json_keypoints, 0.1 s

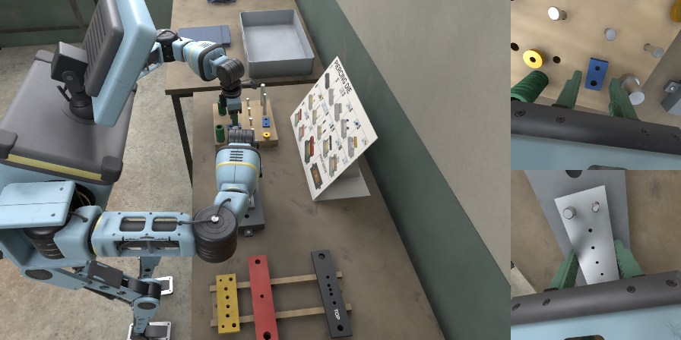R 481 11 865, 0 0 -100, 100 0 0, 52. L 473 317 891, 0 0 -100, 9 -100 0, 42. Base. Camera 446 -709 1757, 7 66 -75, 99 -11 -1
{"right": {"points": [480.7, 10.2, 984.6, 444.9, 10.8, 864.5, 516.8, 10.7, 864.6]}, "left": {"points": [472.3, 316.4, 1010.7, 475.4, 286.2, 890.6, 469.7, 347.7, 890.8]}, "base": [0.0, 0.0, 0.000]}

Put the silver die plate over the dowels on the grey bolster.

{"right": {"points": [480.5, 10.5, 985.6, 449.8, 10.7, 865.5, 511.7, 10.7, 865.7]}, "left": {"points": [471.5, 315.7, 990.3, 474.5, 285.6, 870.2, 468.8, 347.1, 870.5]}}
